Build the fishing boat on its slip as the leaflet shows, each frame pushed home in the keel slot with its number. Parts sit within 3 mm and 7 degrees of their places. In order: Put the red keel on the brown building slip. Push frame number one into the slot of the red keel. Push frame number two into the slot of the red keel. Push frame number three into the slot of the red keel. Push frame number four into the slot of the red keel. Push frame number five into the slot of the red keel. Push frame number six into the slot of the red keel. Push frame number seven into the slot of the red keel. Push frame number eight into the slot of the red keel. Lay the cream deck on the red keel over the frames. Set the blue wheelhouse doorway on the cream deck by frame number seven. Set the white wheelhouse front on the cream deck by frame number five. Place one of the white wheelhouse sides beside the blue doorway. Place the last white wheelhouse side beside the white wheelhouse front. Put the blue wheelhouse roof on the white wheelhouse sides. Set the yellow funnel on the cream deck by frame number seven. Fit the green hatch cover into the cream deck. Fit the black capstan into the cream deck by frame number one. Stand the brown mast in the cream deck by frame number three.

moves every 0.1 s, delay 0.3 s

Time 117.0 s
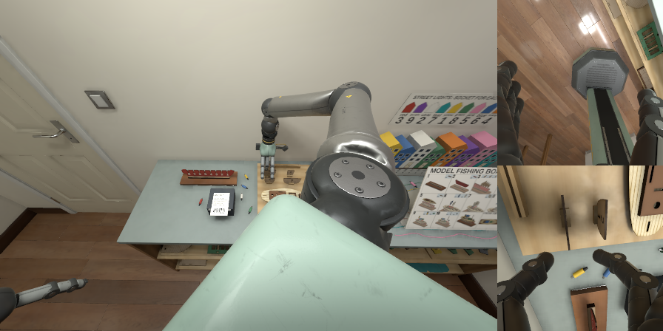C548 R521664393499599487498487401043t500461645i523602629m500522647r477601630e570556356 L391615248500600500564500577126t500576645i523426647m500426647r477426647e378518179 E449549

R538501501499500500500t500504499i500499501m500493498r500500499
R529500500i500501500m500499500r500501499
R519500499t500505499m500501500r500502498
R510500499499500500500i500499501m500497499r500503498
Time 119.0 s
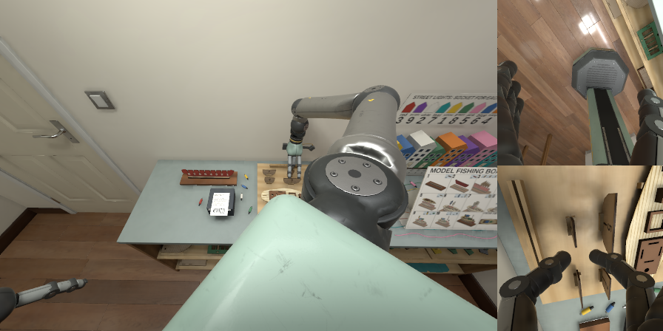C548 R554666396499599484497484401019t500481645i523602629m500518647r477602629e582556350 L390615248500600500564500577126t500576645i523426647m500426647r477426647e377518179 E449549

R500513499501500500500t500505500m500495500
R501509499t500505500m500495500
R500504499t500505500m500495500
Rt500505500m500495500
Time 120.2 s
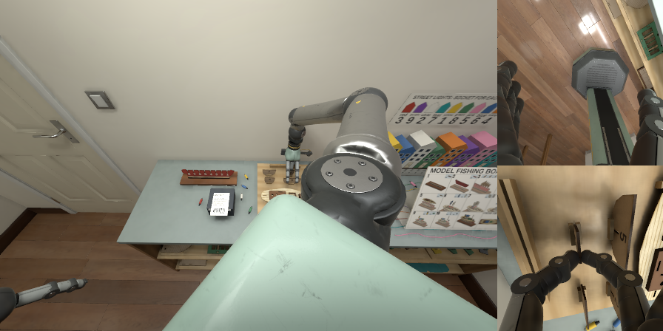C548 R554676396500599484496484401000t500491645i523602629m500507647r477602629e577558352 L390615248500600500564500577126t500576645i523426647m500426647r477426647e377518179 E449549

R500491498i500493505r500493505
R500486499i500493504
R500482499500499500500i500493504
R496480497500496500500i500493504r500496502
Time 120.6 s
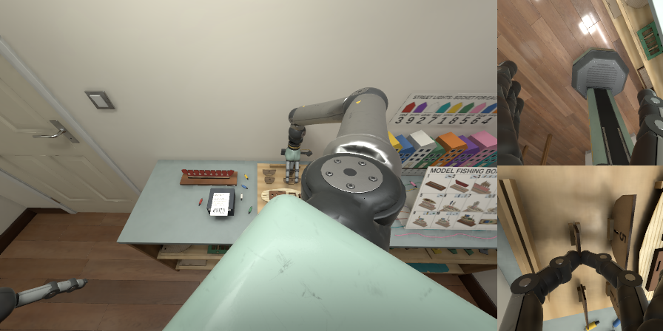C548 R554675396500599484496484401000t500492644i523594636m500506646r477595636e578558352 L390615248500600500564500577126t500576645i523426647m500426647r477426647e377518179 E449549

R489481497500493500500i500493504r500495503
R483482497500489500500i500493504r500495503
R479482496500485500500i500494503r500495503
R474483495499483500500
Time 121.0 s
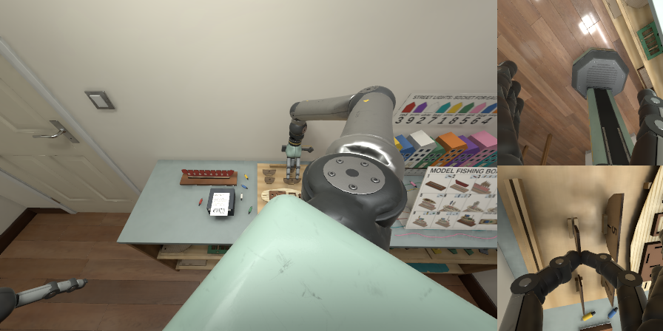C548 R554670396500599484497484401000t500492644i523587640m500506646r477589640e580556350 L390615248500600500564500577126t500576645i523426647m500426647r477426647e377518179 E449549

R470484495499482500500
R467485494500481500500
R465485494500481500500
R463487493500481500500e478497513
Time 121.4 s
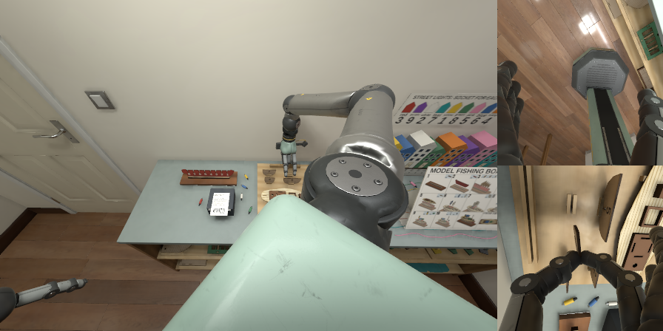C548 R546662395503599485516484402000t500492644i523579644m500506646r477583643e579555351 L390615248500600500564500577126t500576645i523426647m500426647r477426647e377518179 E449549

R461488493500482500500e475495514
R460490493500482500500
R458491493500481500500
R458492492500481500500e465492513 Le500499501
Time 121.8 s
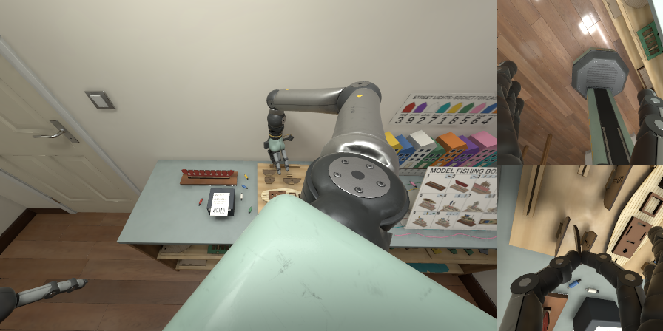C548 R531656393507599486543484411000t500492644i523578645m500506646r477582644e572555356 L390615248500600500564500577126t500576645i523426647m500426647r477426647e377518179 E449549

R458494493500482500500e463488513
R458495493500482500500e461488511
R459497493500481500500e458489508
R460498493500481500500e458492506
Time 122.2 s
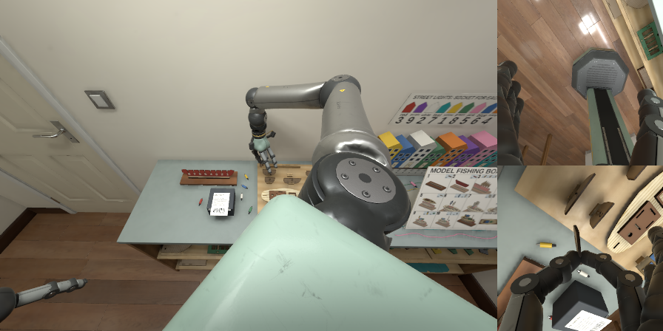C548 R514652390511599488566484427000t500492644i523578645m500506646r477582644e560552361 L390615248500600500564500577126t500576645i523426647m500426647r477426647e378517179 E449549

R462498494501482500500e461495504
R464500494501482501500e464497502
R466502495500481501500
R470504496500482500500
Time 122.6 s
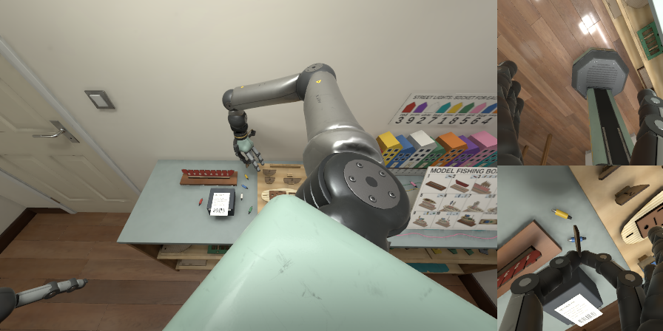C548 R494651388514599492586483451000t500492644i523578645m500506646r477582644e543547364 L391615248500600500564500577126t500576645i523426647m500426647r477426647e378517179 E449549

R473504496500483500500
R478504497500485500500
R482504498500487500500
R488504499501491501500
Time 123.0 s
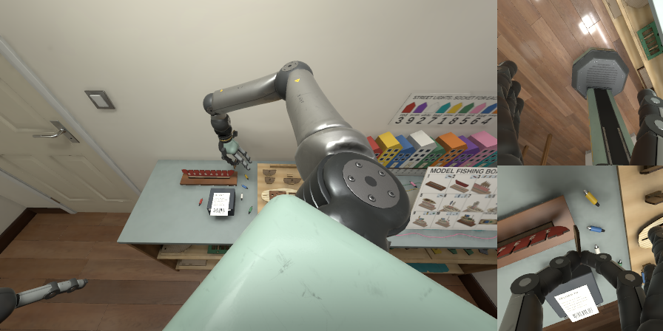C548 R479652386516599496596484476000t500492644i523578645m500506646r477582644e529547365 L391615247500600500564500577126t500576645i523426647m500426647r477426647e378517179 E449549

R494503500501494501500
R498501500
R500500499
R501499499500500500500
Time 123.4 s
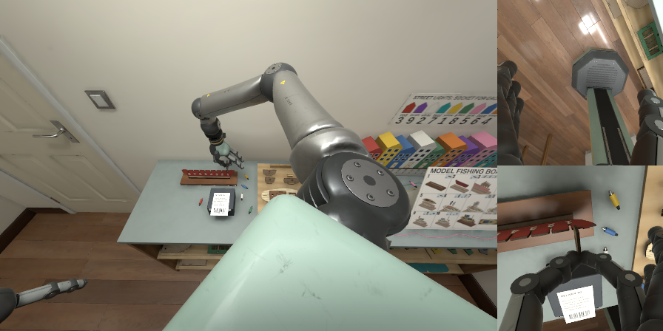C548 R470655386516599499599484495000t500492644i523578645m500506646r477582644e521547364 L391615247501600500564500577126t500576645i523426647m500426647r477426647e378517179 E449549

R501499499
hold
R501503499500500501500
R501508499500500502500
R502512499
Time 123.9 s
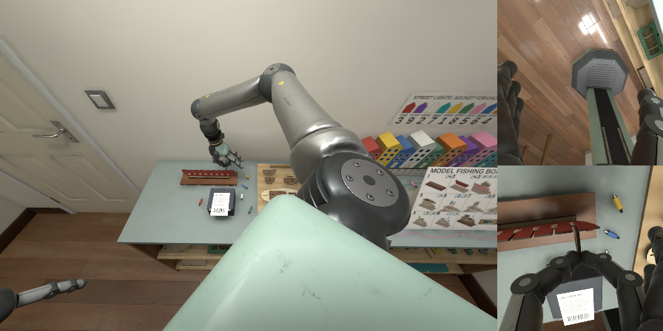C548 R470655386516599500599484498000t500492644i523578645m500506646r477582644e519548364 L391615247500600500564500577126t500576645i523426647m500426647r477426647e378517179 E449549

R501514499500500501500
R501519499
R500522499
R500520499
